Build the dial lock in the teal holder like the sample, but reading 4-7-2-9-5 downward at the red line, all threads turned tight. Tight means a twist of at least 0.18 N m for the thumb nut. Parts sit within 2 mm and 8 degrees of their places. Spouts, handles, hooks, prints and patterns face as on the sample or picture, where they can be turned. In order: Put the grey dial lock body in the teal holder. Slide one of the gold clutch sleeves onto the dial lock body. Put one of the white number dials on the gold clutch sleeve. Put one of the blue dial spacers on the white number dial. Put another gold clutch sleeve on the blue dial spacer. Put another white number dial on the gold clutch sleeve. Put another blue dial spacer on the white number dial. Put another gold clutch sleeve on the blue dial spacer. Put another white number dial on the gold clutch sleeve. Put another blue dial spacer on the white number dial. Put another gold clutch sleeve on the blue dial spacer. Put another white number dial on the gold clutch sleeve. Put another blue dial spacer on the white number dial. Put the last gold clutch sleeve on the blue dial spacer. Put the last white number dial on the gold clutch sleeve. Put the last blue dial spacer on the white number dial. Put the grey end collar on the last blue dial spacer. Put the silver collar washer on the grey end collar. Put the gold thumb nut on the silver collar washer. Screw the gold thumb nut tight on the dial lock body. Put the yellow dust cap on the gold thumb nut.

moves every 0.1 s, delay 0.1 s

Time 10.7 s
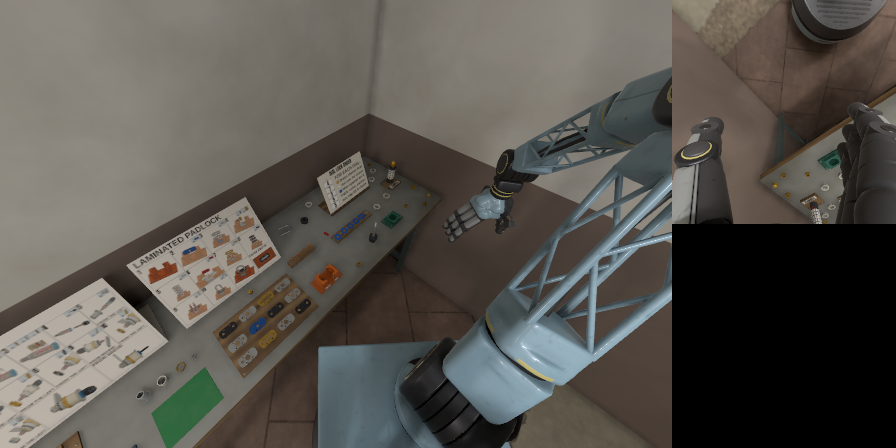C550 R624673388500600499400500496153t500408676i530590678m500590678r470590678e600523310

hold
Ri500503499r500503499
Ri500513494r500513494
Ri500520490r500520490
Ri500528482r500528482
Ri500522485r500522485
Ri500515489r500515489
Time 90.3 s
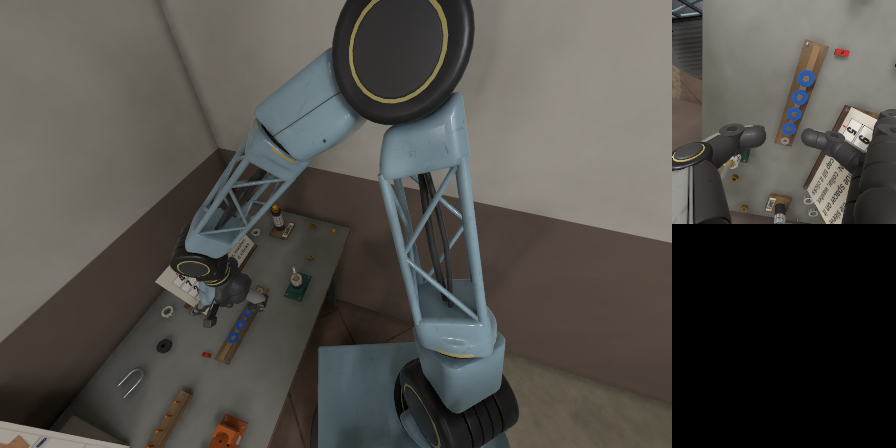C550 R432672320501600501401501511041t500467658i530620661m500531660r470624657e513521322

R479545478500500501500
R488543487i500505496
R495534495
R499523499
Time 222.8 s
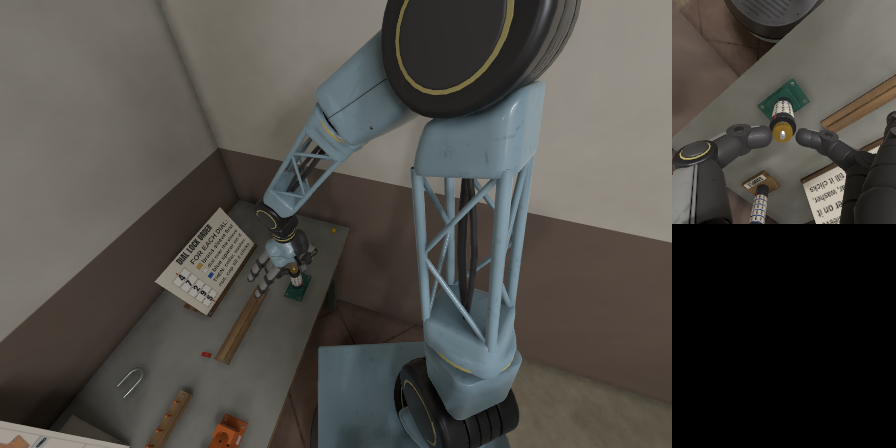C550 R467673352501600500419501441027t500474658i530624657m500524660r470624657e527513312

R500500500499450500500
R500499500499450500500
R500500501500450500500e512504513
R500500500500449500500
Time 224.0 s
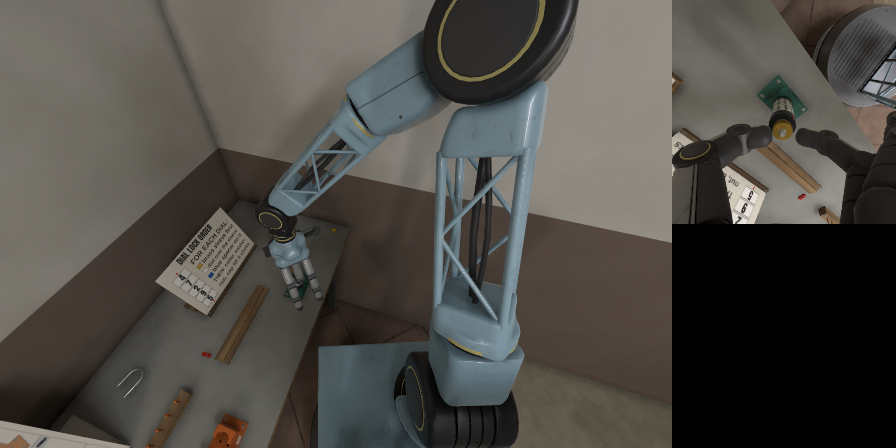C550 R467673352501600500546500411027t500474658i530624657m500524660r470624657e539518325

Rt500505500m500495500
Rm500495500
Rt500504500m500495500
Rt500498500m500495500
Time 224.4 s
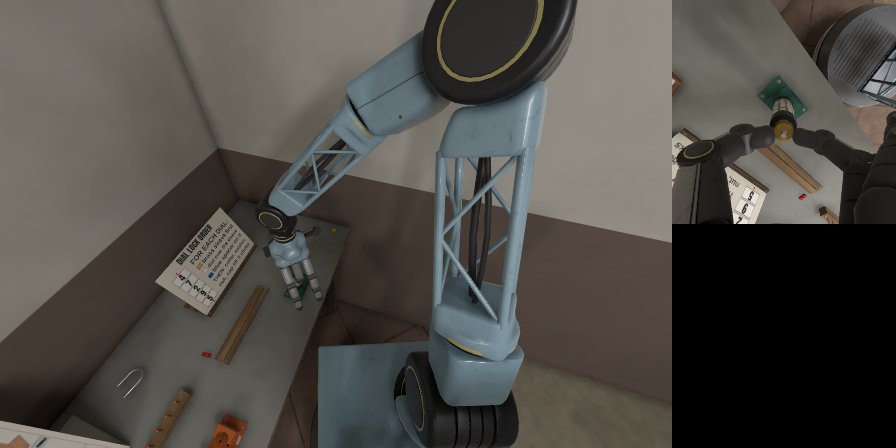C550 R467673352501600500545500411020t500478658i530624657m500520660r470624657e539518325

Rt500499500m500498499
Rt500502498i500495504m500496497r500496504
Ri500493506r500493506
R500500500500505500500i500493506m500497498r500493506
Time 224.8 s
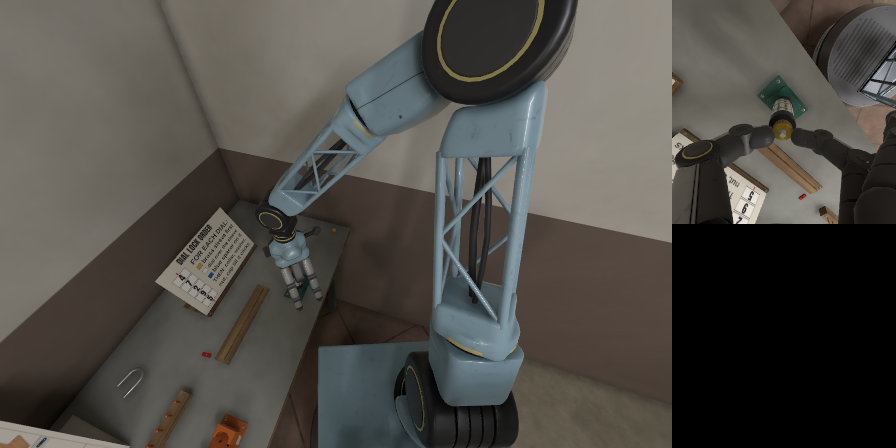C550 R467673352501600500545500411019t500477658i530622659m500518660r470623658e539518325

R500500500500514500500t500504498i500492506m500495498r500492506
R500500500500527500500t500505498i500492506m500494498r500492506
R500500500500540500500i500492506m500493497r500492506
R500500500500548500500i500492505r500492505
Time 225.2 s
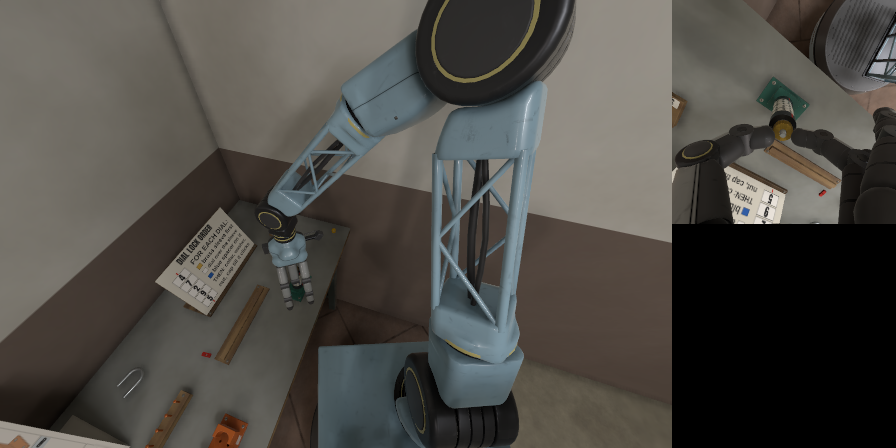C550 R467673352501600500520500402019t500477658i530613666m500519660r470614666e537517323

R500500500500551500500i500492505r500492505
R500500501500552500500i500492505r500492505
R500500501500551500500i500492505r500492505
R500500501500550500500i500493504r500493504
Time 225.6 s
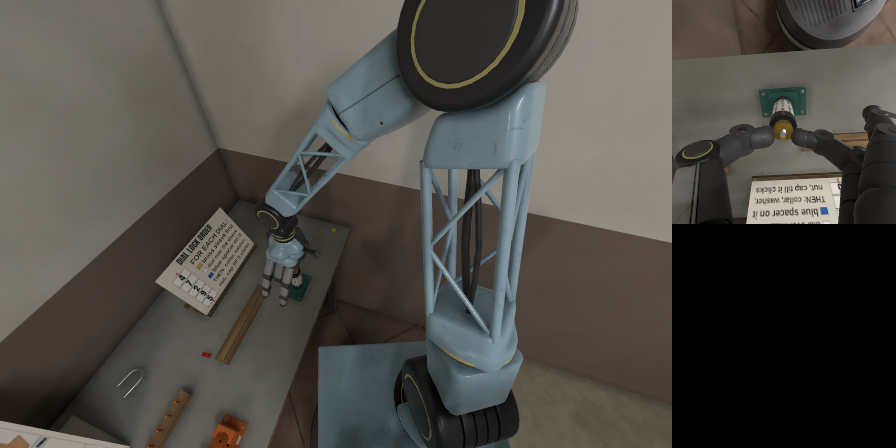C550 R467673352500600500449500414019t500477658i530604672m500519660r470604672e531514317

R500500500500550500500
R500500500500550500500
R500500500500550499500
R500500501500549500500i500498500r500498501
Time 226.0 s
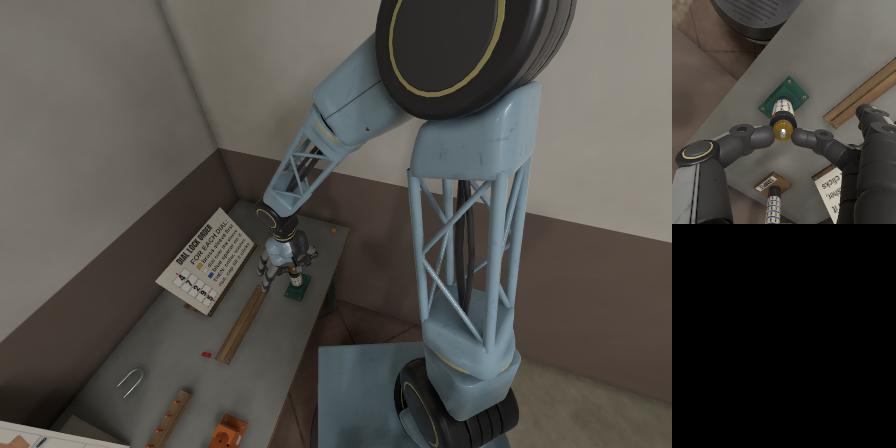C550 R467673352500600500405500470019t500477658i530599675m500519660r470599675e526513312

R500500500500549500500
R501500500500550500500
R501500500500550500500i500498501
R501500500500550500500
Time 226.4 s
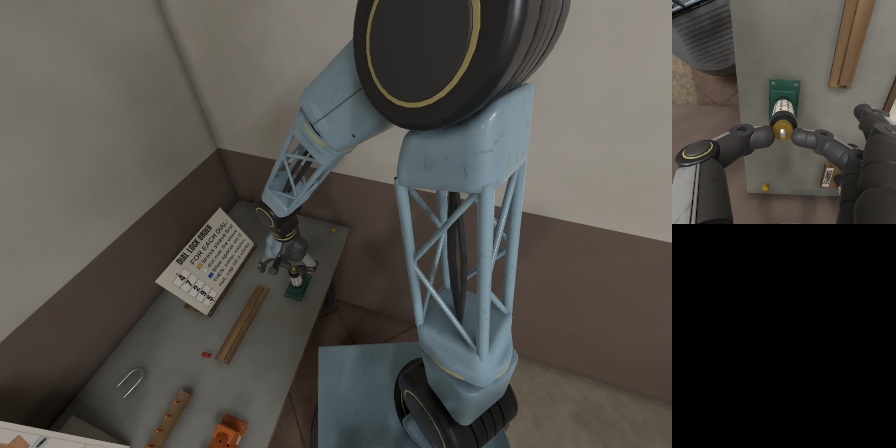C550 R467673352500600500408501540019t500477658i530596675m500519660r470597676e521512308

R501500500500549500500
R500500500500549500500
R500500500500550499500
R500500499500550499500
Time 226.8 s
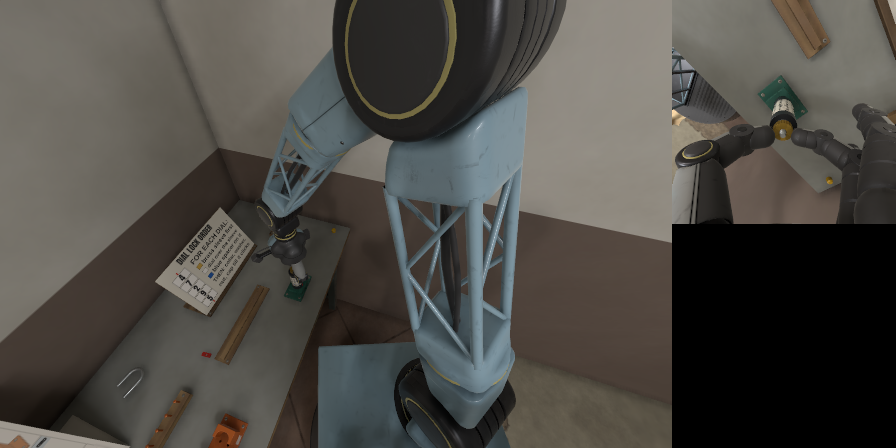C550 R467673352500600500457500590019t500477658i530595676m500519660r470597676e517512304

R500500499500549500500
R501500499500549500500
R501500500500550500500
R500500499500550500500
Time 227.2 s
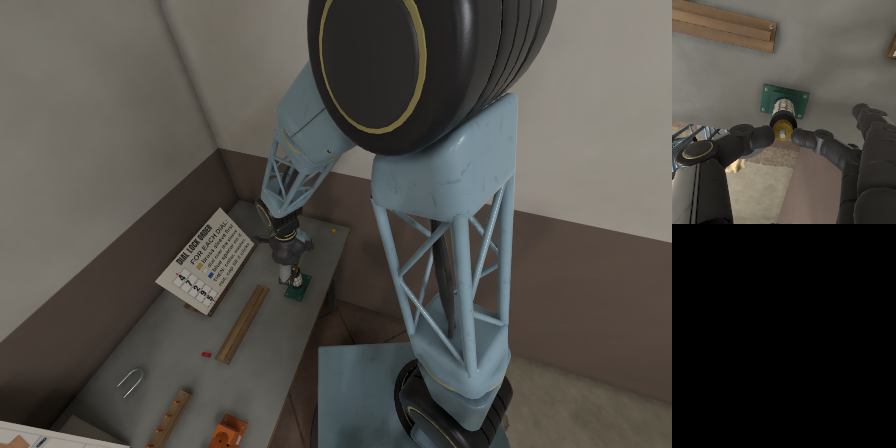C550 R467673352500600499527501596019t500477658i530595676m500519660r470597676e513512300

R500500499500550500500
R500500499500550499500
R500500499500549499500
R500500499500549500500
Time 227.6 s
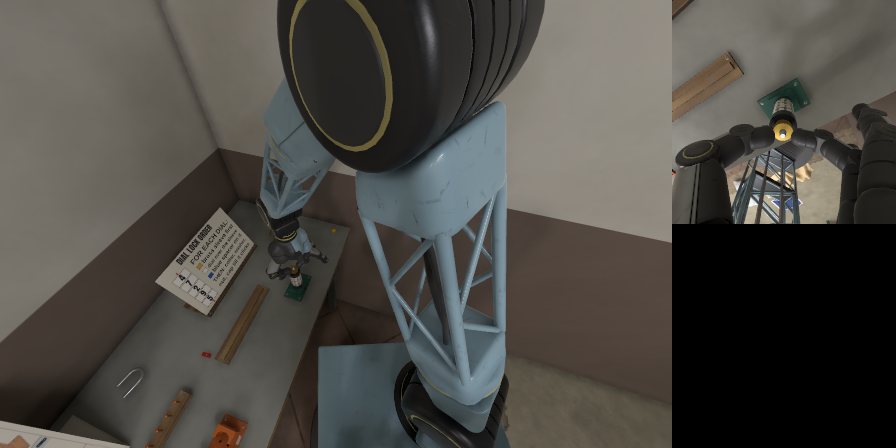C550 R468673352501600499588500547019t500477658i530595676m500519660r470597676e508512295

R500500499500550500500
R499500500500550500500
R499500500500550499500
R499500500500549499500
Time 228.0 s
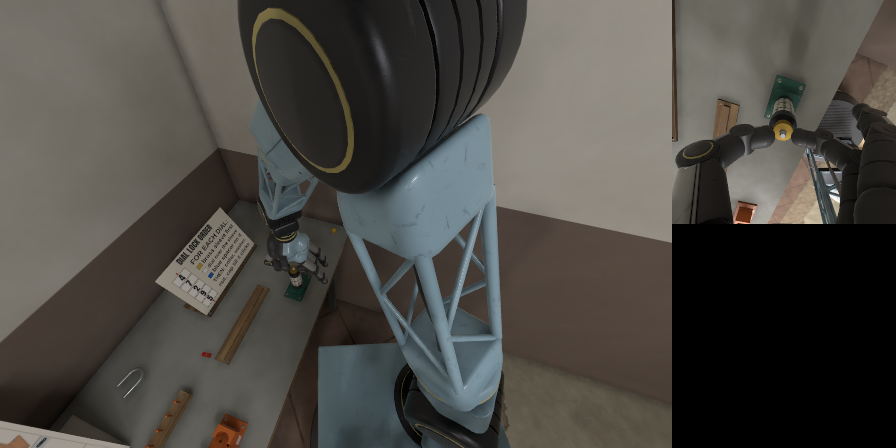C550 R467673352500600499599500486019t500477658i530595676m500519660r470597676e504512292

R499500500500549500500e484503485
R500500500501545500500
R500500499500536499500e484504486
R500500500500524499500e486504488
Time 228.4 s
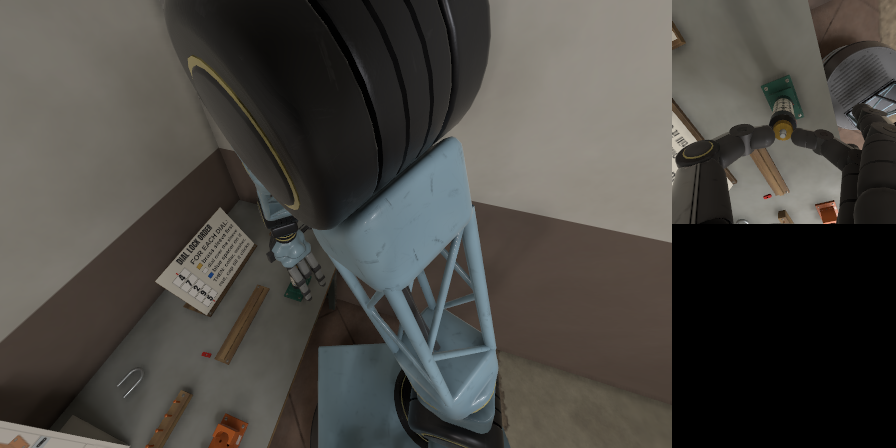C550 R467673352500600500569500427019t500477658i530595676m500519660r470597676e498514287

R500500500500511500500t500506497m500493497r500499500
hold
hold
Rm500492497r500498500
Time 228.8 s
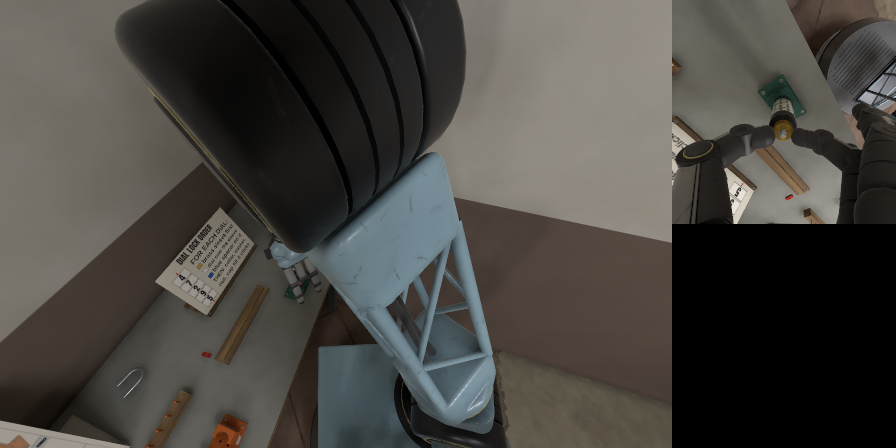C550 R467673351500600499557499418018t500477658i530595676m500519660r470596676e495515284

hold
Rt500503499m500496499r500499500
R500499500t500501500m500499500r500502500e495501495
R500499500500495500500t500499500m500501500e493502494
R500500500500485500500e497501498
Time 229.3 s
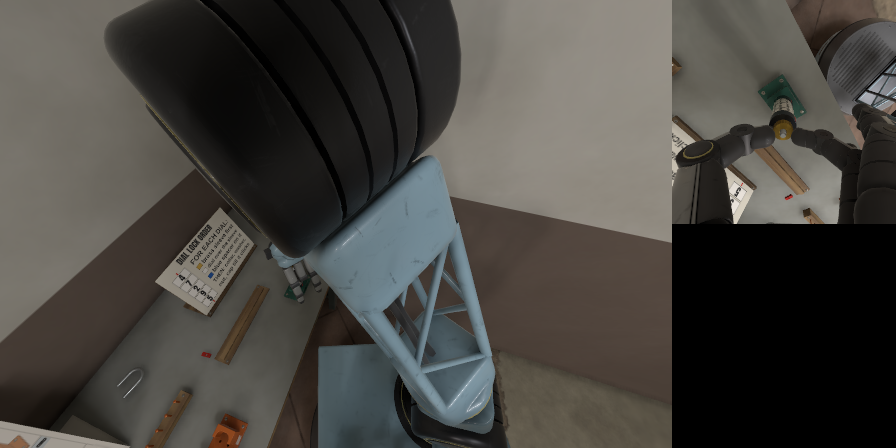C550 R467673351500600499557499418019t500477658i530595676m500519660r470596676e494515283

R501500501500472500500t500498500m500502500
R501500501500459500500t500497500i500509496m500504500r500508496
R501500500500451500500t500497500i500514493m500504500r500512493
R501500500500449500500i500518490r500519488
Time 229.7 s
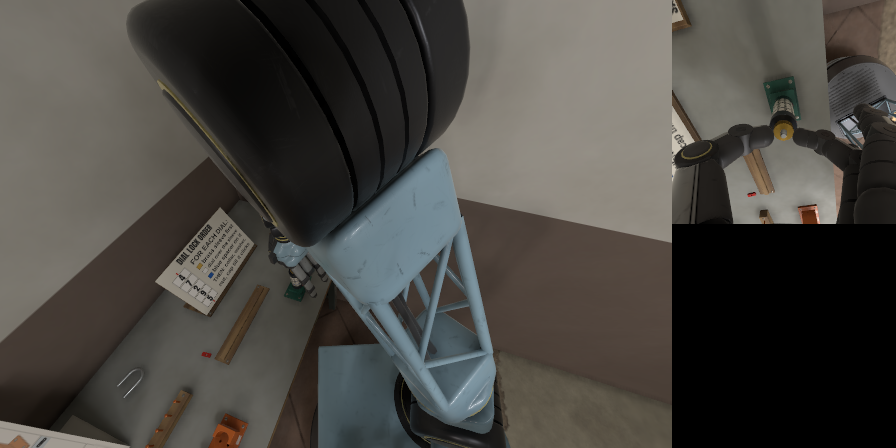C550 R467673352501600499588499452023t500475658i530599675m500521660r470600674e496515284

R501500500500450500500i500516490m500502500r500518488
R501499501500450501500i500513490r500515489
R501500501500450501500i500510492r500509492
R501500501500451500500i500505496r500505496
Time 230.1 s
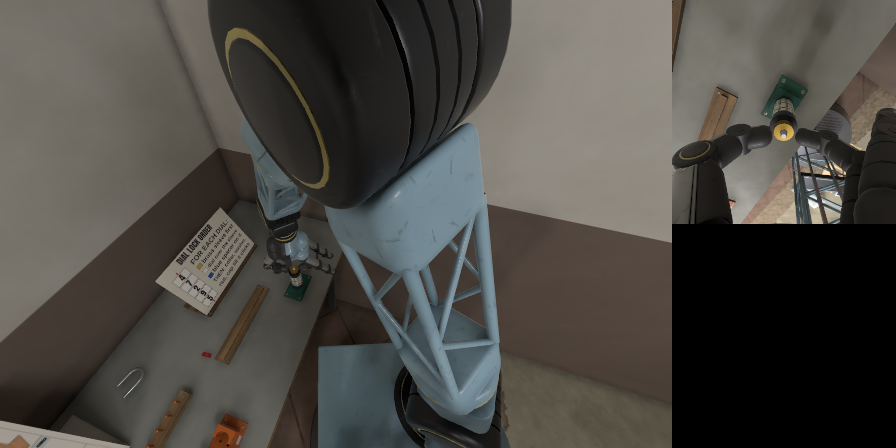C550 R468673352501600500597500523027t500474658i530617663m500524660r470621661e502513290

R500500500500451500500i500509492r500505496
R500499500500450500500i500505496
R501499501500450500500i500504497
R500500501500451500500
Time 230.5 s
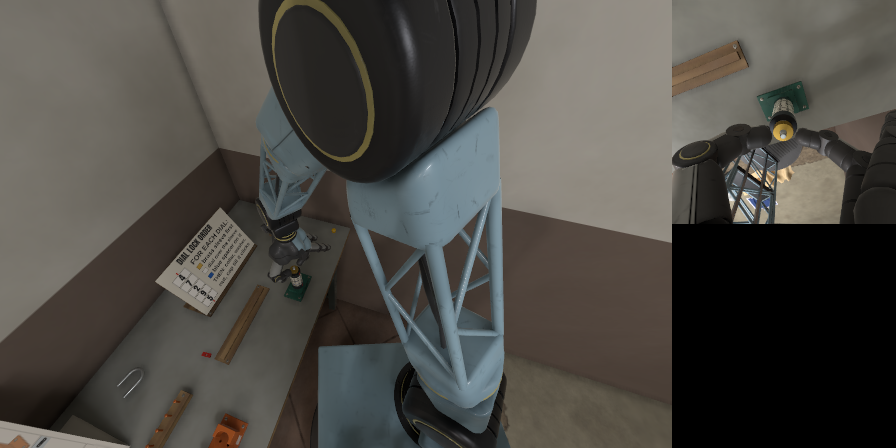C550 R468673352501600500558499581028t500474658i530624658m500524660r470624658e507512294

R500500501499451500500
R500500500499450500500
R500500500499450501500
R499500500500451501500
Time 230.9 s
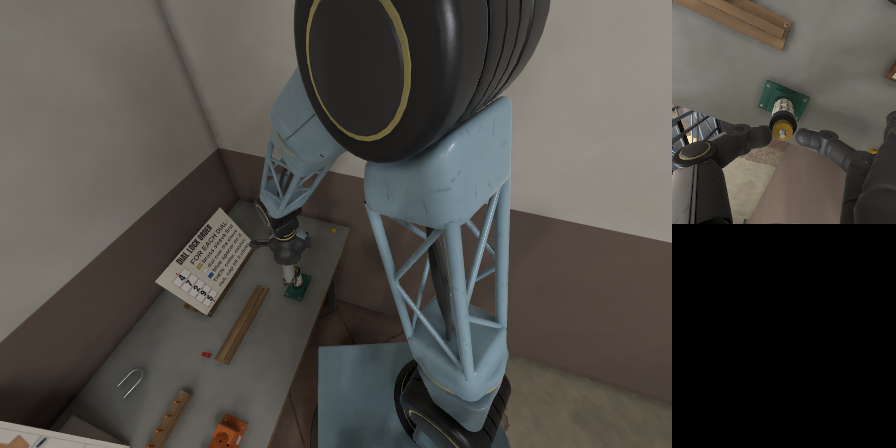C550 R467673352501600500490500600028t500473658i530624657m500524660r470625657e511512298

R500500501500451500500
R500500500500451500500
R500500500500450500500
R500500500500450500500
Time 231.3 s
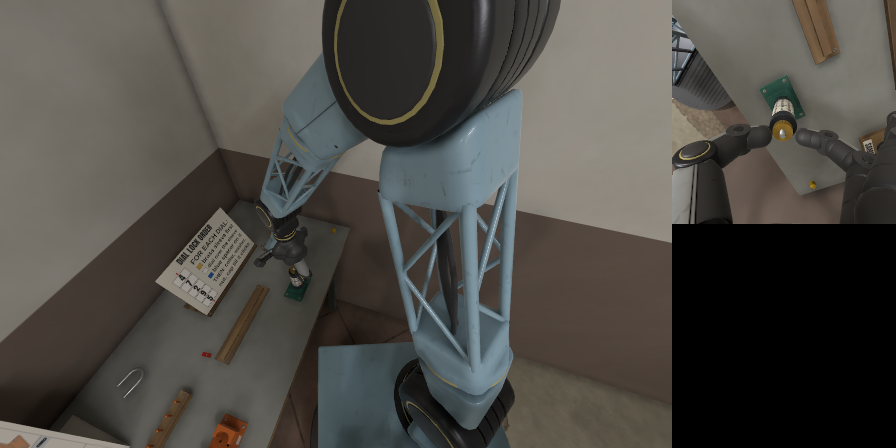C550 R467673352501600500427501569028t500473658i530625657m500524660r470625657e515512302

R499500499500451500500
R499500499499451500500e508501508
R500500500499451500500
R500500500500450500500
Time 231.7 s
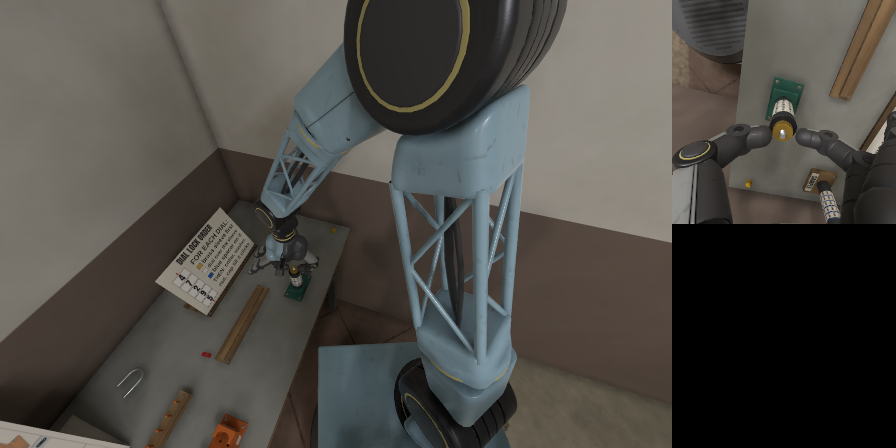C550 R467673352501600500400501504028t500473658i530625657m500524660r470625657e519512306

R500500500500450501500
R500499499500451500500
R500500499500451500500
R500500499500451500500
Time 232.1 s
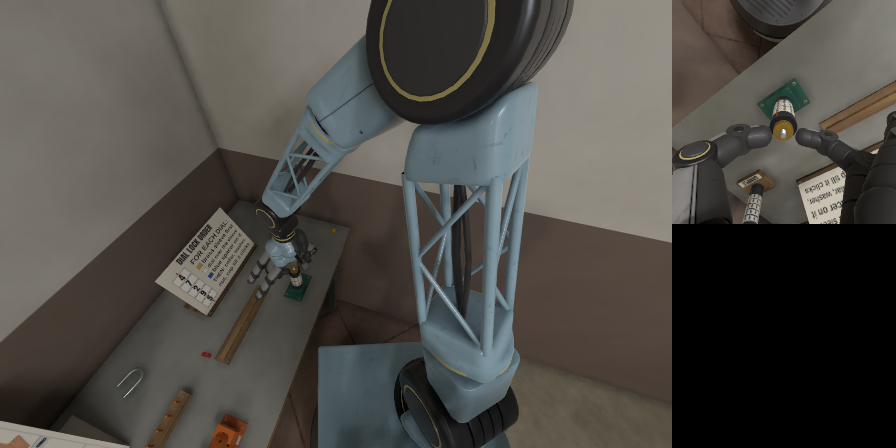C550 R467673352501600500422501437028t500473658i530625657m500524660r470625657e523513310

R501500500499450500500
R501500500499450500500
R501500500500449500500
R501500499500453501500
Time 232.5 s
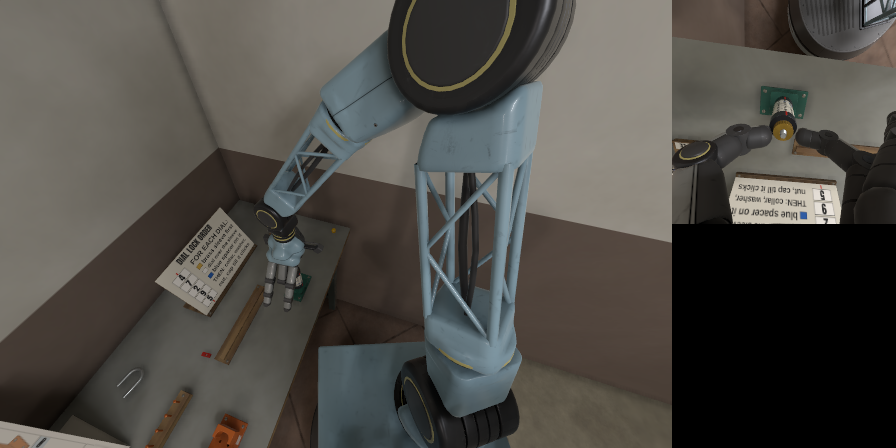C550 R467673352501600500484500401028t500473658i530625657m500524660r470625657e529514315

R500500499500462501500
R500500500500474500500
R500500500
R500500500500497500500
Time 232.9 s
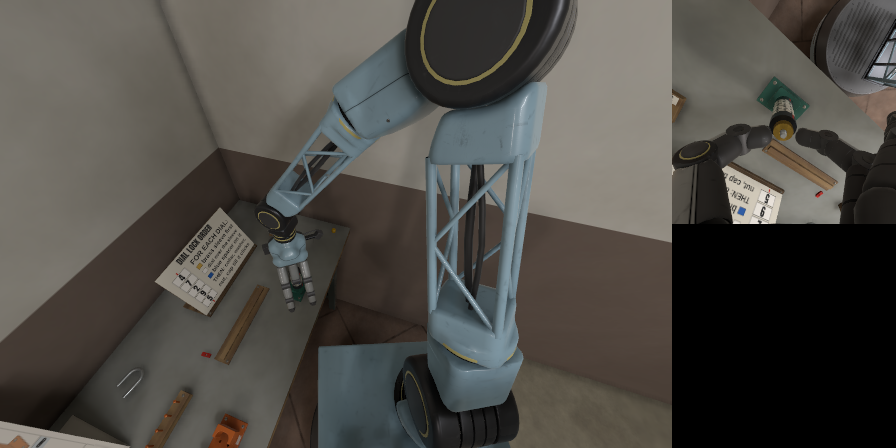C550 R467673352501600500532500405028t500473658i530625657m500524660r470625657e534515320

hold
hold
Rt500503500m500497500
Rt500505500m500495500
Rt500505500m500495500
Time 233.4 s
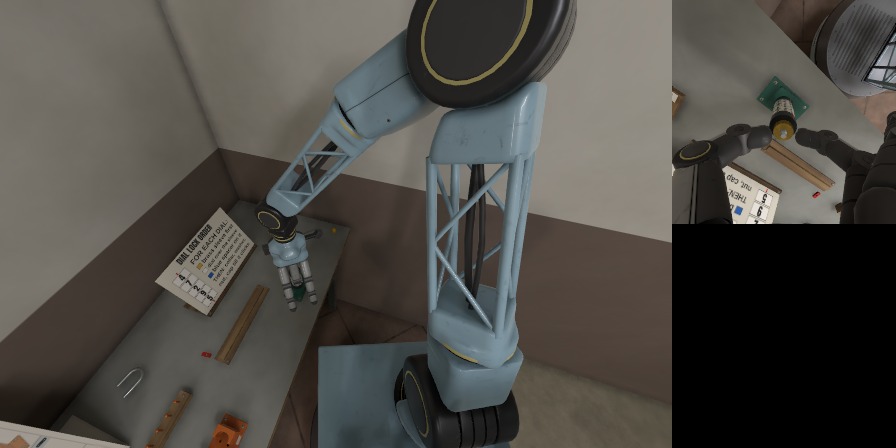C550 R467673352501600500533500406025t500474658i530625657m500523660r470625657e534516320

Rt500504500m500495500
Rt500503500m500495500
Rt500499499m500498499
Rt500501498i500496503m500496497r500497502
Rt500503497i500493506m500493495r500493506
R500500500500505500500i500493506r500493506
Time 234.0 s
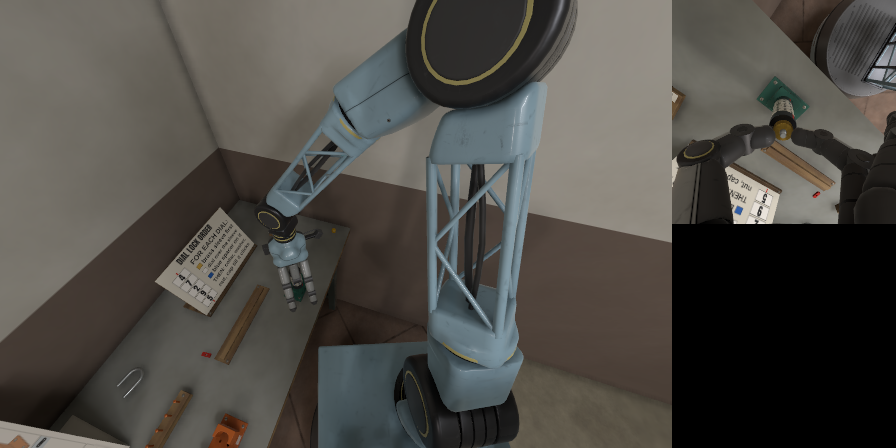C550 R467673352501600500533500405018t500477658i530624658m500518660r470624657e534515320

R500500500500516500500t500505498i500492506m500492497r500492506
R500500500500529500500i500492506r500492506
R500500500500541500500i500492506r500492506e486495486
R500500501500548500500i500492505r500492505
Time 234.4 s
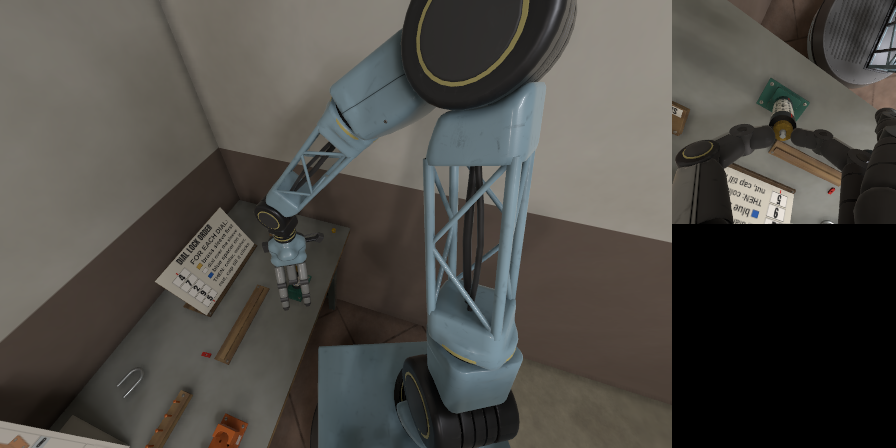C550 R467673352501600500512500401018t500477658i530615665m500518660r470615665e532515318

R500500501500550500500i500492505r500492505
R500500501500551500500i500492505r500492505
R500500500500551500500i500492505r500492505
R500500500500550499500i500492504r500492504
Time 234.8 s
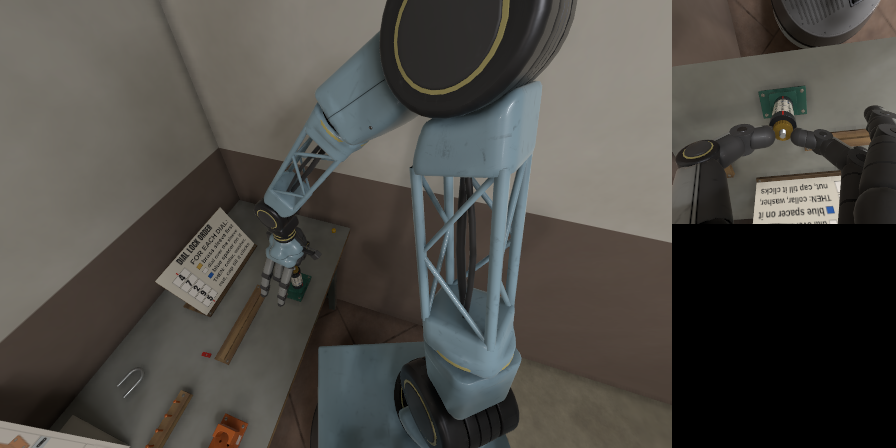C550 R467673352500600500444500417018t500477658i530605671m500518660r470606671e526513313

R501500501500550499500
R501500501500551500500
R501500500500551500500i500496501r500496501
R501500500500550500500
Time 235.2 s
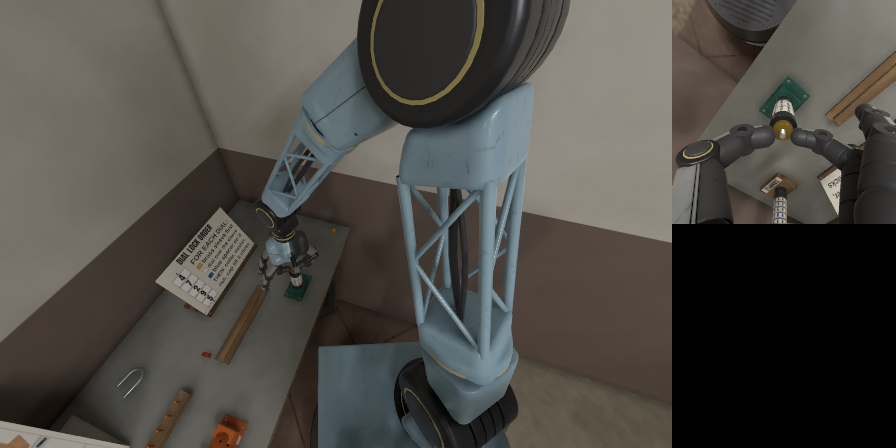C550 R467673352501600500403501476018t500477658i530597675m500518660r470598675e521512308

R500500500500550500500
R501500500500550500500
R501500500500549499500
R501500500500549499500
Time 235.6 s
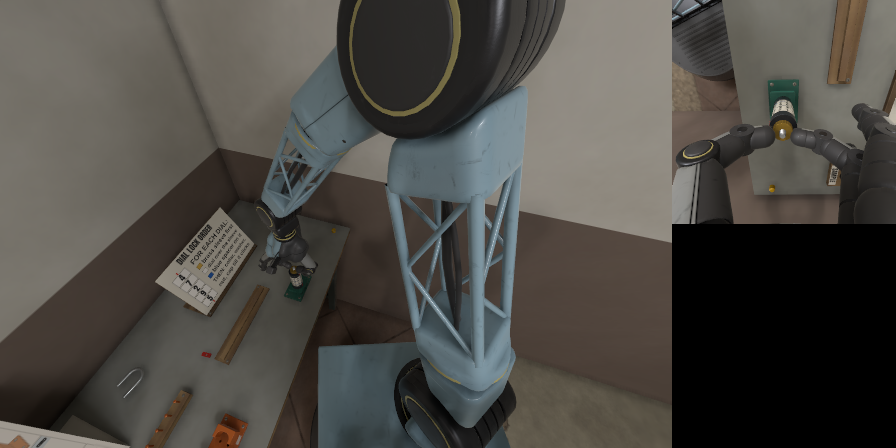C550 R467674352500600499411501546018t500477658i530594676m500518660r470594676e517512304

R501500500500549500500
R501500499501548500500
R501500499500548500500
R500500499500548500500
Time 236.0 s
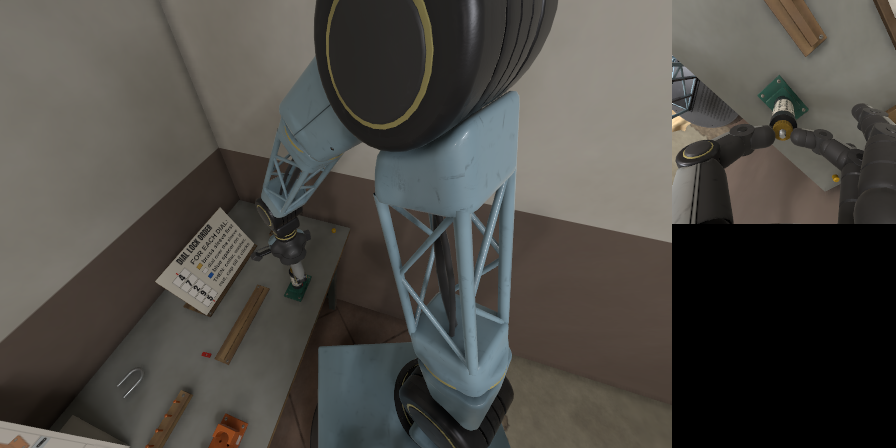C550 R467674352500600500463501593018t500477658i530594676m500518660r470594676e513512300

R500500500500549500500
R500500499500549499500e486501488
R500500499500548499500
R500500499500548500500
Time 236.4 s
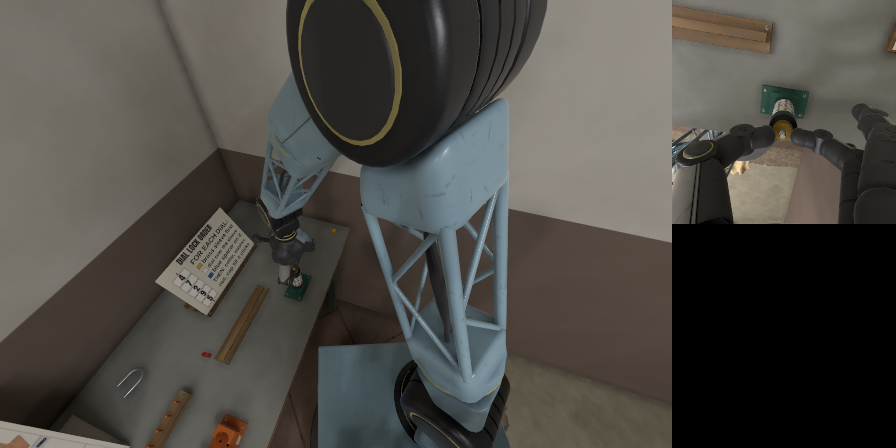C550 R468674352501600499532501595018t500477658i530594676m500518660r470594676e509512297

R500500499501550500500
R500500499500550500500
R500500499500550500500
R500500500500551500500
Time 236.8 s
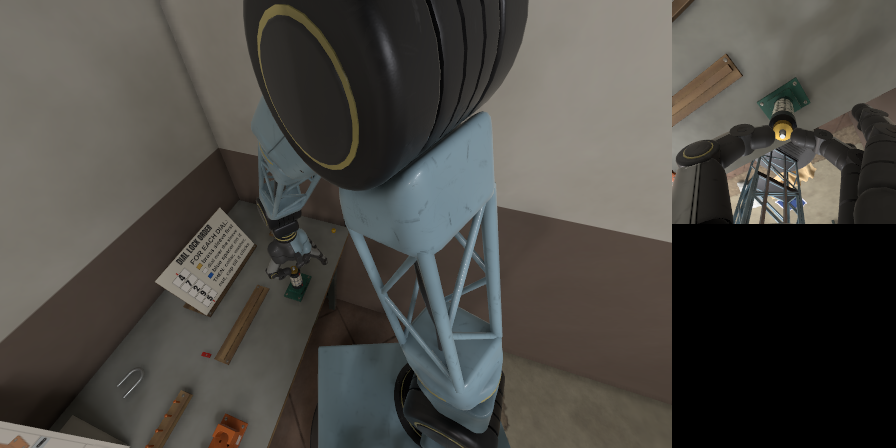C550 R468674352500600499586500551018t500477658i530594676m500518660r470594676e505512292

R500500500500551499500
R499500499500550499500
R499500500500550500500
R499500500500550500500
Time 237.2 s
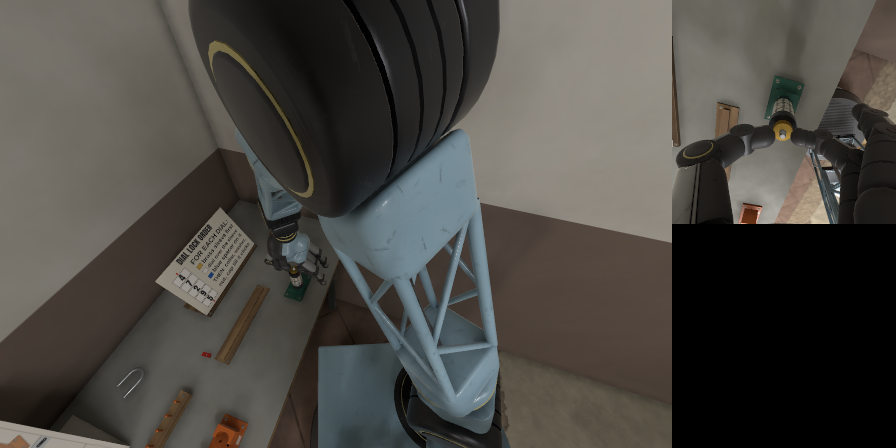C550 R468674352501600499598499481018t500477658i530594676m500518660r470594676e499514288

R500500500500550500500
R500500500500544499500e481506484
R500500500500535499500e477509481
R499500500500520500500
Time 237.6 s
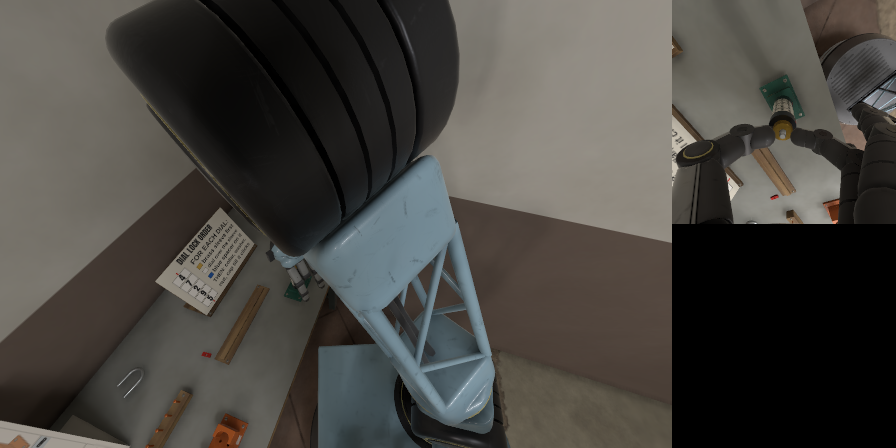C550 R467674352500600499563499422018t500477658i530594676m500518660r470594676e493515282

R500500500501508500500t500506497
hold
hold
hold
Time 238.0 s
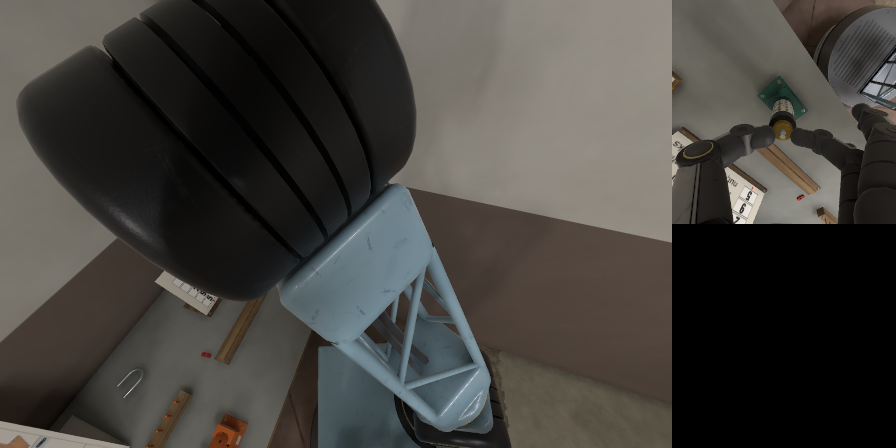C550 R467674352500600500547500412018t500477658i530594676m500518660r470594676e489517279

Rt500505497m500493497e495502497
R500499500500498500500t500502499m500497499e492503494
R500500500500489500500t500499500m500501500e494502496
R501500500500477500500
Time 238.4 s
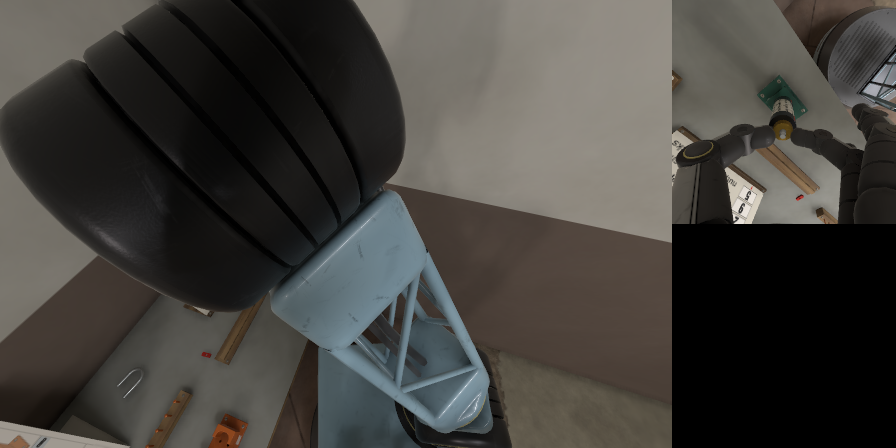C550 R467674352500600500548500412018t500477658i530594676m500518660r470594676e488518278

R501500500500464500500
R501500500500454500500t500498500m500502500
R501500500500449500500t500497500i500504498m500504500r500504498
R501500500499448500500t500496500i500507497m500505500r500507497
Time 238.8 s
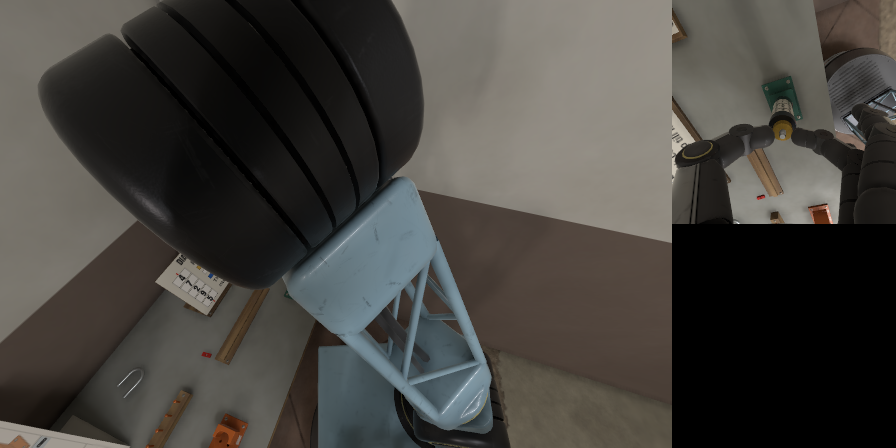C550 R467674352501600500583499444020t500477658i530594676m500519660r470594676e491516281

R501500500500449500500t500498500i500515492r500515492
R500500501500449501500i500521488r500521488
R500499500500449500500i500519488r500519488
R500499501500450500500i500515489r500515489
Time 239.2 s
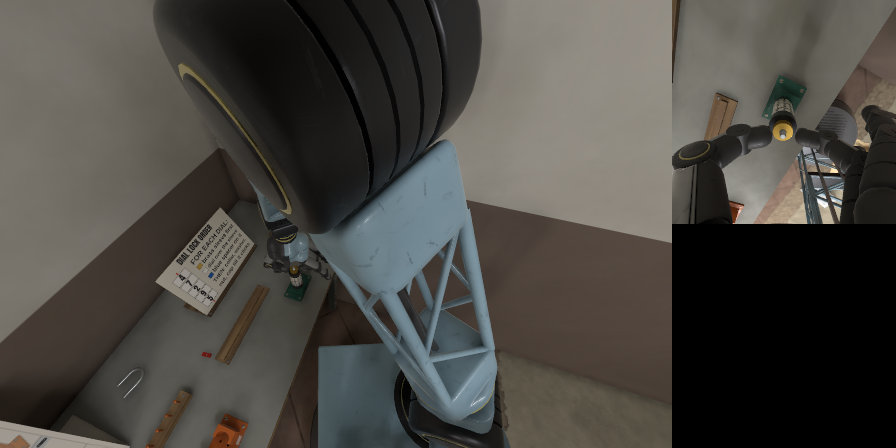C550 R468674352501600500599499515027t500474658i530608669m500524660r470608669e498514287

R500500501500450500500i500509493r500509493
R501500501499451500500i500506495
R501500500499451500500
R500500500500451501500r500501499
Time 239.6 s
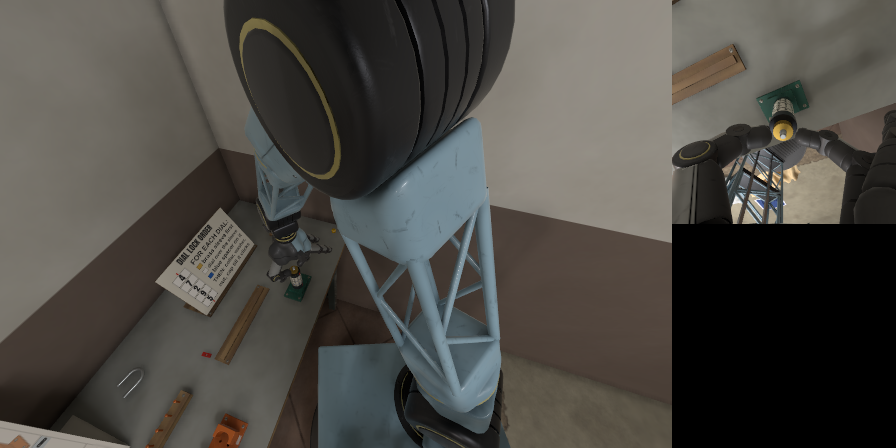C550 R468674352501600500564499577027t500474658i530623658m500524660r470624658e503513292

R500500500500451501500e509499508
R500499501500451500500
R499499500500451500500
R500500500500451500500
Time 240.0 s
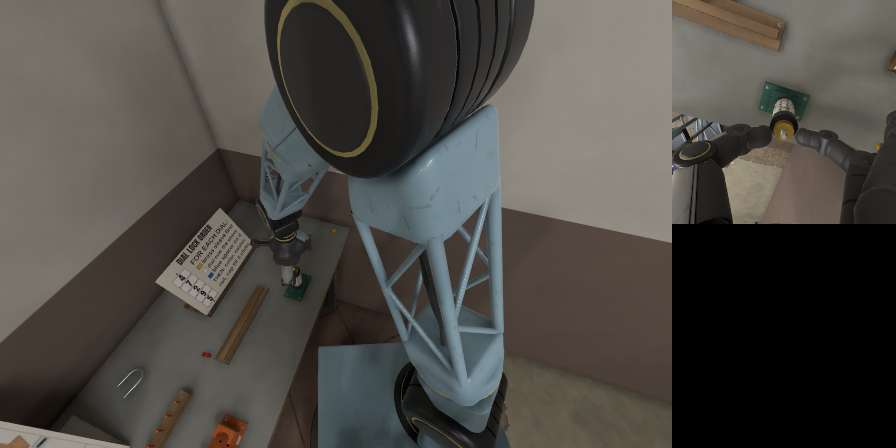C550 R467674352501600500498500600027t500474658i530624657m500524660r470623658e508512296

R501500500499451500500
R500500500499451500500
R499500500500451500500
R500500500500451500500
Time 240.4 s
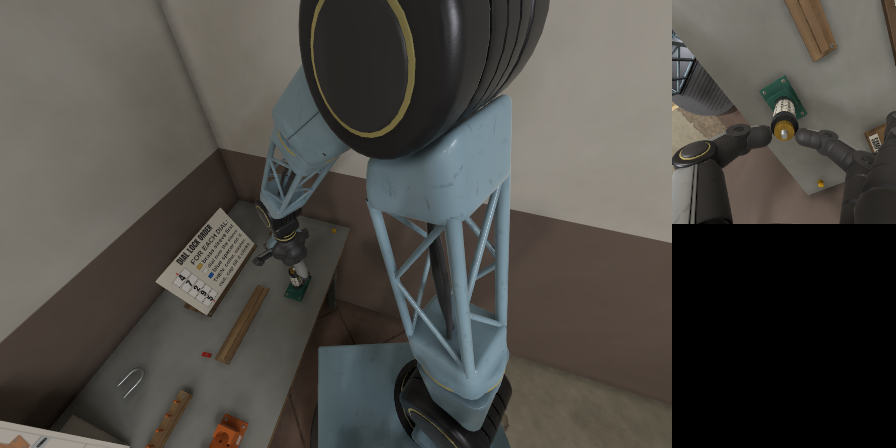C550 R467674352501600500433501574027t500474658i530624657m500524660r470623659e512512300

R500500500500451500500
R500500500499451500500
R500500500499451500500
R500500500500451501500
